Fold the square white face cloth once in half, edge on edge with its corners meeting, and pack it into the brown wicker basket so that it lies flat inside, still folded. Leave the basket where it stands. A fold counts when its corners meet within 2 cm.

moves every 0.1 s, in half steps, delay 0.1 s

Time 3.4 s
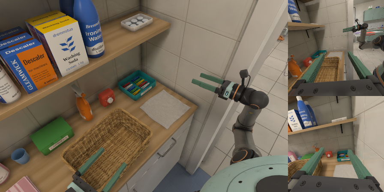C546 R552626402421507560559529575080e617690377 L472638319554507584584505446080e444692227

hold
R500496500 L500496500
R500486500e500486500 L500486500e500486500
R500474500e498474498 L500474500e502472500
R500462500e498462498 L500462500e502460498
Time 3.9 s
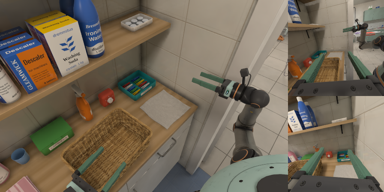C546 R552624402421507560559529575080e617689378 L472635319554507584584505446080e444691227

R500452500e502452502 L500452500e498454500
R500446500e507444505 L500446500e495448505
R500452500e504450503 L500452500e496454502
R500458500e502458500 L500458500e500460500
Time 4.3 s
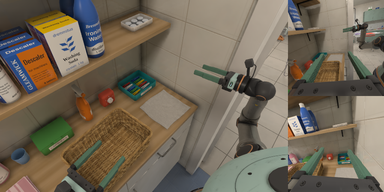C546 R552614402421507560560529575080e618678378 L472625319554507584584505446080e443681228

R500458500e500460500 L500460500e502460500
R500460500e498460500 L500460500e502460500
R500460500e498462500 L500460500e500460500
R500462500e498462500 L500460500e500460500
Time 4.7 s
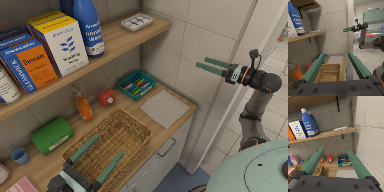C546 R552605402421507560559529575080e618669378 L472616319554507584584505446080e443672228

R500460500e500460500 L500460500e500460500
R500460500e500460500 L500460500e500460500
R500460500e500462500 L500462500e500460498
R500462500e500462498 L500462500e502462498
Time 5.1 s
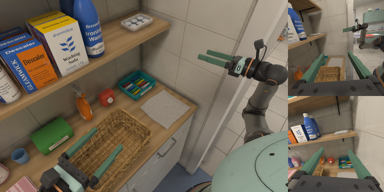C546 R552596402421507560559529575080e618660378 L472607319554507584584505446080e443663228

R500468500e495472495 L500468500e506466497
R500480500e493484495 L500480500e505476495
L500494500
hold
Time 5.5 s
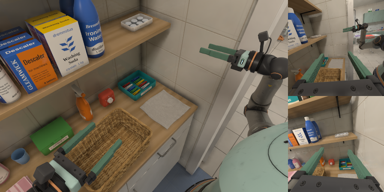C546 R552590402421507560559529575080e617654377 L472602319554507584584505446080e444656227

hold
hold
hold
R497512506498502498500
R492530515495504495493
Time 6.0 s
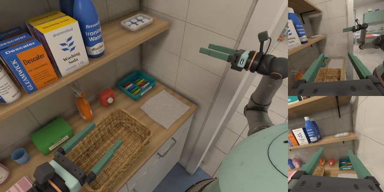C546 R552590402421507560559529575080e617654377 L472602319554507584584505446080e444656227

R485554528493506489500
R481576541490508485493
R477590547488510481500
R478594549486512482495
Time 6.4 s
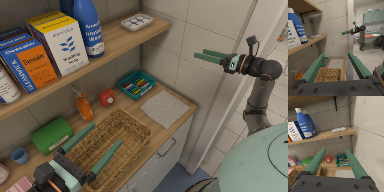C546 R550601408424516563565528571068e617659374 L472602319554507584584505446080e444656227

R478594549486512482500
R478596549487512479495
R478596549487512479500
R478596549486512482495
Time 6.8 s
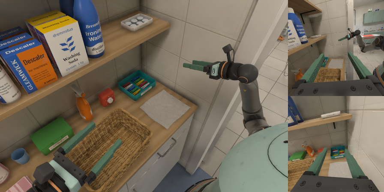C546 R545622419433533567574525562058e618664370 L472601319554507584584505446080e444656227

R480594549486512482500
R480594549485512480494
R480592549485512480500
R480594549488512481495
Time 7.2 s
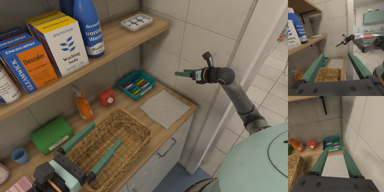C546 R540643429445549568583519553047e618665369 L472601319554507584584505446080e444656227

R479594547488512481500e469506512
R479594547486512482495e459508513
R480590549486510482500e453506514
R479590547488510481495
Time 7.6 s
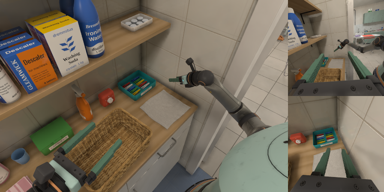C546 R535664440460563566589511544037e612665372 L472601319554507584584505446080e444656227

R481588545488512481500
R483580540488510483500e460488521
R486558532491508489500e481476524
R494536521495506493500e492478519
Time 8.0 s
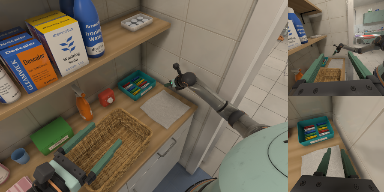C546 R531684449474574562593502536032e602665376 L472602319554507584584505446080e444656227

R497516508e497488508
hold
hold
hold
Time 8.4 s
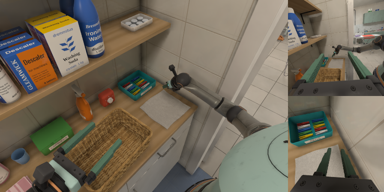C546 R530689452478577561594500534032e600662378 L472601319554507584584505446080e444656227

R499510506
R498522514
R493540525
R490552533
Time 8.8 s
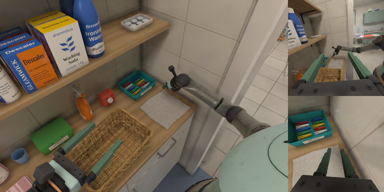C546 R529692454478576561594500534032e600662378 L472601319554507584584505446080e444656227

R488558536
R492556531e483496506
R495546523e489494505
R498534516e490500501
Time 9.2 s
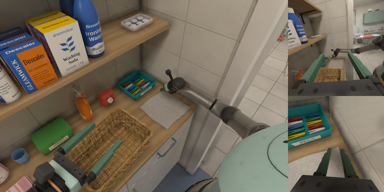C546 R527705461478577560594499534032e595663378 L472601319554507584584505446080e444656227

R497526506
R498516504
hold
R500500500500500500497
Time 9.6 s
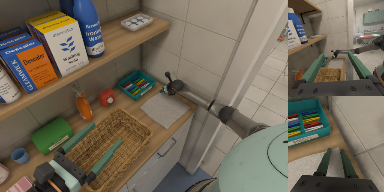C546 R527710462478577561594500534032e593663378 L472601319554507584584505446080e444656227

hold
R500500500
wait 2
R500504500
R500508500
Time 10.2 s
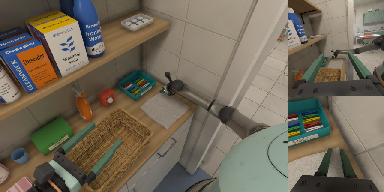C546 R527710462478577561594500534029e593663378 L472601319554507584584505446080e444656227

R500508500
R500506500
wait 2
R500506500500500500490
R500506500500500500490
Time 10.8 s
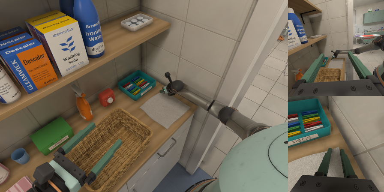C546 R527710462478576561594500534029e593663378 L472601319554507584584505446080e444656227

R502506500498500500495
R502506500498500498504
R502506500500500498492
R502506500500500500490
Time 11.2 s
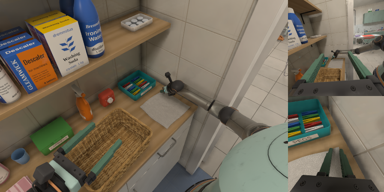C546 R527710462478576561594500534023e593663378 L472601319554507584584505446080e444656227

R502506500498500500490
hold
hold
R502506500500500498503
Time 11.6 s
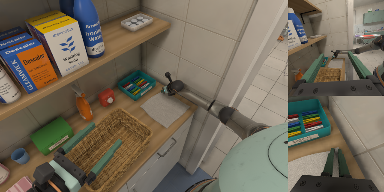C546 R527710462477576561594501535012e593663378 L472601319554507584584505446080e444656227

R502506500500500498496
hold
hold
hold
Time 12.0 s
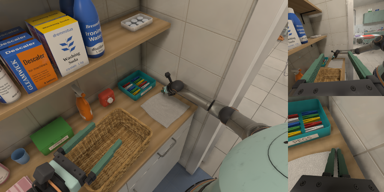C546 R527710462477576561594500535007e593663378 L472601319554507584584505446080e444656227

hold
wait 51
R500494496
R499482492500500500500
R494460487502498502495
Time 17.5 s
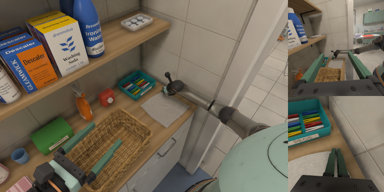C546 R527709462478576561594500535006e593663378 L472601319554507584584505446080e444656227

R494442481504496502500
R496436470504494502500
R501440462504494502500
R513450458504494502500
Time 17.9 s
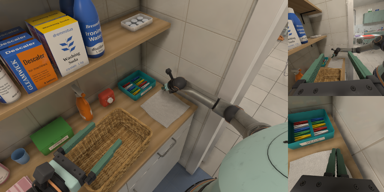C546 R526697457475574562593500538004e598662379 L472601319554507584584505446080e444656227

R527464456504494502500
R541484457504494502500
R552504464506494503500
R555524471506492503500
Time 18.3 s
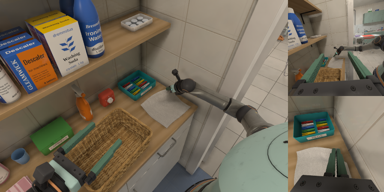C546 R533690447471571564591500541004e610659377 L472601319554507584584505446080e444656227

R555536475504492503500
R554540477504494502500
R550540480504496502500e555482471
R546536482502496502500e545484472
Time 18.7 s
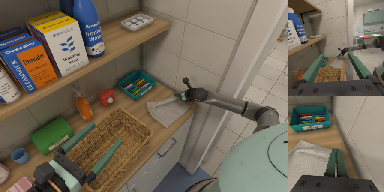C546 R545698442466568566589500546004e627655371 L472601319554507584584505446080e444656227

R541530485e538484477
R531518490e525486487
R519512492e515492492
hold
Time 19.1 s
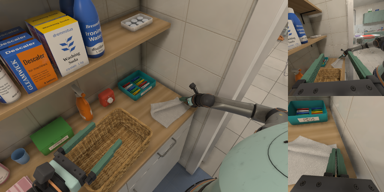C546 R553703439465567565588500547004e635651366 L472601319554507584584505446080e444656227

R502502500
hold
hold
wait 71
R503500496
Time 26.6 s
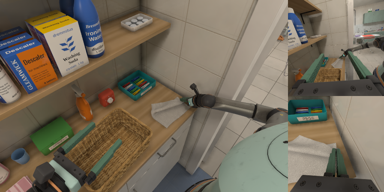C546 R553703439465567565588500547004e636651366 L472601319554507584584505446080e444656227

R507500493500502500500
R509500491
R507502491500504500522
R503500496
